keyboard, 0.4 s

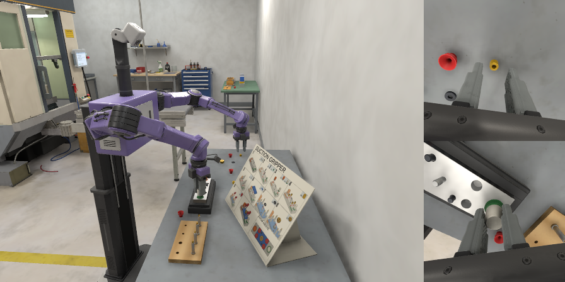R -64 600 1036, 0 100 0, 61 0 -79, 24. L 173 643 1621, 0 100 0, 99 0 17, 34. Base. Camera 689, -1 34 94, 100 2 0

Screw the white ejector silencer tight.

R> e33 x12
